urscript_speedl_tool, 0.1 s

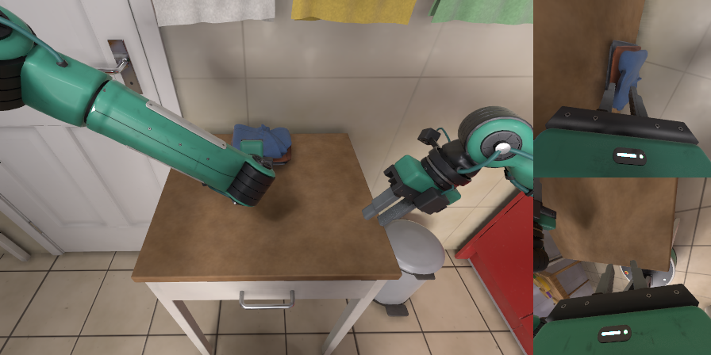R 206 394 292, -51 86 -1, 86 51 1, 30. L -33 431 503, -1 48 88, 0 -88 48, 26. Base. Head 0 45. Camera 1302, 0 71 71, 100 0 0

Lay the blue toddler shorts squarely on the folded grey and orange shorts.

speedl(in_tool([0.000, 0.000, 0.000, 0.00, 0.00, 0.00]), a=5) # right
rq_move(185) # right
speedl(in_tool([0.029, 0.002, -0.087, 0.39, -0.03, -0.03]), a=5) # left
rq_move(194) # left
set_base([0.000, 0.000, 0.00])
set_head([0.00, 0.00])
